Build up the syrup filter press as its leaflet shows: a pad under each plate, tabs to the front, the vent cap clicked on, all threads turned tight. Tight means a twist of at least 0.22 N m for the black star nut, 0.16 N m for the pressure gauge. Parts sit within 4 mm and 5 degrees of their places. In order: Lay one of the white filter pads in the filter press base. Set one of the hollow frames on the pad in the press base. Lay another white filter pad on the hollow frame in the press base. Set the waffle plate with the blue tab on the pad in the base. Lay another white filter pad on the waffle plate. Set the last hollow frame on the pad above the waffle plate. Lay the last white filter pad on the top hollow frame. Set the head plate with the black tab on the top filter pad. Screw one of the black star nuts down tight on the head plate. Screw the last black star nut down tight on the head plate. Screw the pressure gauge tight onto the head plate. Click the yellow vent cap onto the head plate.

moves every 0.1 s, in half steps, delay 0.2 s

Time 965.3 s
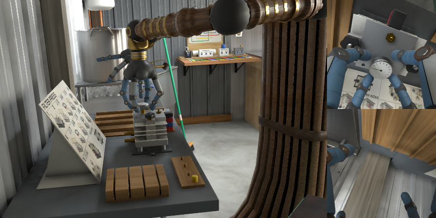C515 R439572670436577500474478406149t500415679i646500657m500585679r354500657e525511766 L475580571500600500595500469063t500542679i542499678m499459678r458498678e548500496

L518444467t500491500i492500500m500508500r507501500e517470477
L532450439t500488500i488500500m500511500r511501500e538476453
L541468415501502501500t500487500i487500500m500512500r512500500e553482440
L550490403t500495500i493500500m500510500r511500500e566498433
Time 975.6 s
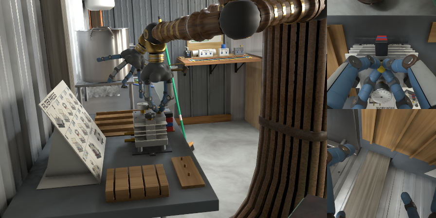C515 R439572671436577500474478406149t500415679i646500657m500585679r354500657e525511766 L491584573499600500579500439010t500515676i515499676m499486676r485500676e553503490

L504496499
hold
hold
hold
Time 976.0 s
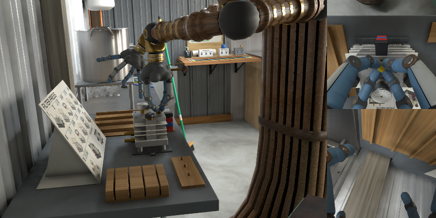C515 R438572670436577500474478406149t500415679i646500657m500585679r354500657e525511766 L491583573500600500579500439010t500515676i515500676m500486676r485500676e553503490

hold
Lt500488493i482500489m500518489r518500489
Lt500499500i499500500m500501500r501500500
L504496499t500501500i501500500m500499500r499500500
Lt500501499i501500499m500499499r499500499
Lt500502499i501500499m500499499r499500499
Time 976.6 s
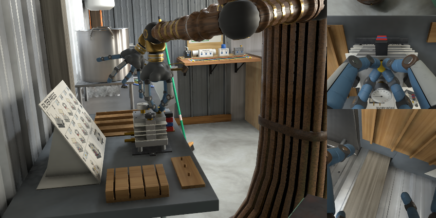C515 R439572670436577500474478406149t500415679i646500657m500585679r354500657e525511766 L491583573500600500579500439013t500516677i516499677m499484677r484500677e553503489

Lt500503499i502500499m500499499r498500499
Lt500508501i508501501m500492500r491500501
Lt500508502i509501501m501490501
Li508501502r492500502
Lt500503502m500495502
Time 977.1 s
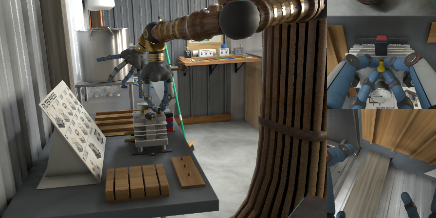C515 R439572670436577500474478406149t500415679i646500657m500585679r354500657e525511766 L491583573500600500579500439020t500521676i520499677m499481677r481500676e553503489

Lt500502501i502500501
hold
hold
L503476500e496484504
L503450497e497468500
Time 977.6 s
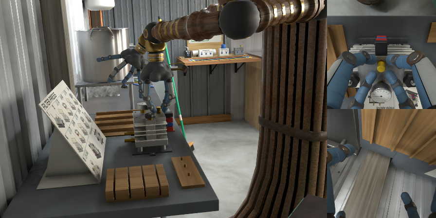C515 R439572670436577500474478406149t500415679i646500657m500585679r354500657e525511766 L491583573500600500579500439036t500527679i527500678m500472679r473500678e553503489

L504432479497500509500e511456483
L507424459495500514500e526450467
L508424435492500523500
L510438415488500530500
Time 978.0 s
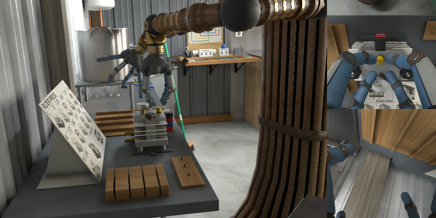C515 R439572671436577500474478406149t500415679i646500657m500585679r354500657e525511766 L491574571497600499579501439037t500528679i527500678m500472679r473500678e554496487

L510450404489500531500
L510456401490502527500e583472438
L509462399490502524500e584472445
L509470399490500521500e584482451
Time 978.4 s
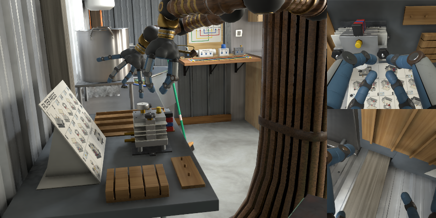C515 R439571670436577499474478406149t500415679i646500657m500585679r354500657e525511766 L492560554477597492577513438036t500528679i527500679m500472679r473500678e569486475

L510474398489498520500e587490454
L510472395488498521500e586492461
L510478395488498524500e593498462
L510482398488498524500e589504469
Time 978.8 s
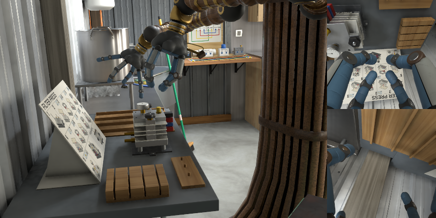C515 R439572670436577500474478406149t500415679i646500657m500585679r354500657e525511766 L493552531460591485574522436036t500528679i527500679m500472679r473500678e588482463

L510488407489498520500e580510475
L509496422492498517500e569516481
L506514450494500511500
L503526477496500507500
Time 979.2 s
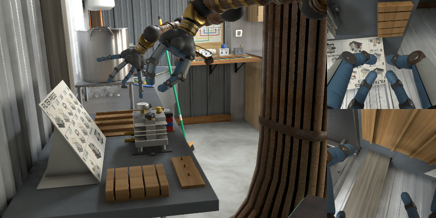C515 R439571670436577500474478406149t500415679i646500657m500585679r354500657e525511766 L494548508446581477571528435036t500528679i527500679m500472679r473500678e609482455

L501518493
L503504500
L504498501
hold
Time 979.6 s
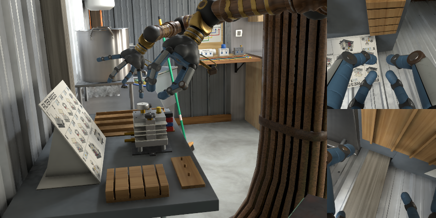C515 R439572670436577500474478406149t500415679i646500657m500585679r354500657e525511766 L494551501441577474569530434036t500528679i528500679m500472679r473500678e615487454

L504498496t500503500i503500500m500497500r496500500
L511500477500498500500t500509500i509500500m500492500r491500500
L521500453500494500500t500514500i514500500m500487500r486500500
L529498428500490500500t500514500i515500500m500486500r485500500e552496492
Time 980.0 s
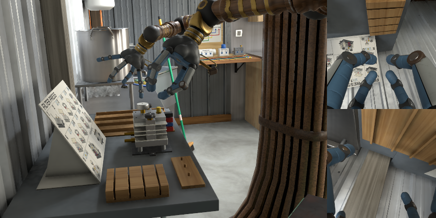C515 R439572670436577500474478406149t500415679i646500657m500585679r354500657e525511766 L494551501441577474569530434037t500528679i528500679m500471679r472500678e616487454

L534498410500490500500e566492492
L538498403500490500500e569498495
L538500403500488500500e564496498
L536500406500488500500
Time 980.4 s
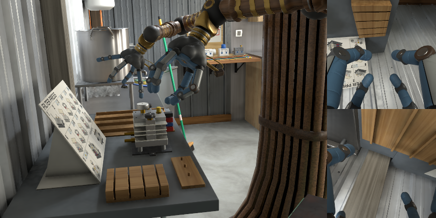C515 R439572670436577500474478406149t500415679i646500657m500585679r354500657e525511766 L499551486443577470573530439067t500544679i543500678m500457679r457500678e627486452

L533498412500490500500
L527498429500492500500
L521498450500492500500e521498501
L511498477e508496500
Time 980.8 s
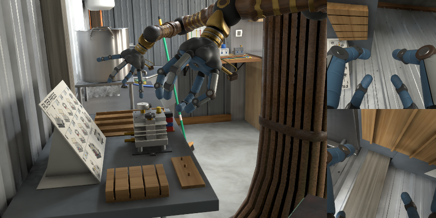C515 R439572670436577500474478406149t500415679i646500657m500585679r354500657e525511766 L507551465446577466578530445070t500545679i545500678m500455679r455500678e642485452

L504498493e497498500
hold
hold
hold
